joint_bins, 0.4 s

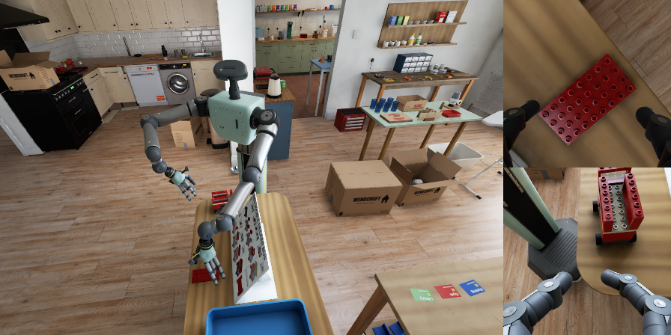R joints 84 38 -96 95 -71 33 109, 434 -86 966, -45 46 -77, 75 66 -4, 29, tips 0 -25 145, 23 101 131, 0 22 147, -23 101 131. L joints 57 10 -12 31 -45 -65 127, 773 256 858, 25 -3 -97, -14 -99 0, 101, tips 0 61 146, 23 -103 129, 0 -57 147, -23 -103 129. Torso joints 792. Base. Camera 1130 754 1883, -68 -41 -61, -50 86 -3

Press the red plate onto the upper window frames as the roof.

128 128 128 128 128 128 128 59 128 128 128 128 128 128 128 128 128 128 128 128 131 124 121 102 154 147 105 152 128 122 128 128 128 128 128 139 123 128 128 128 128 128 128 128
